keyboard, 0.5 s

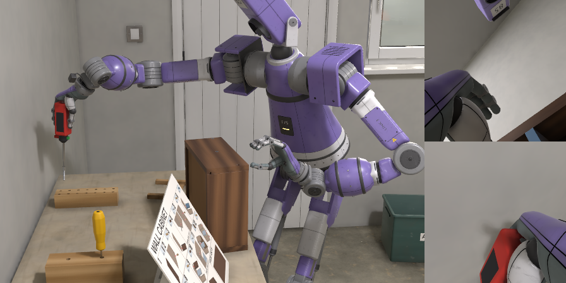R -495 490 1810, -26 95 -18, -72 -7 69, 32, tips -6 22 120, 19 65 124, 5 73 126, -15 68 122. L 123 545 1634, -95 -1 -32, -1 100 -2, 45, tips 15 -17 124, 21 -77 126, 4 -77 126, -12 -77 122. Base. Camera 791, 0 29 96, 100 1 0

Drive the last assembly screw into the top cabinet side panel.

R> d68 r60 s73 k1 q19 j5 x15 L> a35 r6 w59 k1 e3 l1
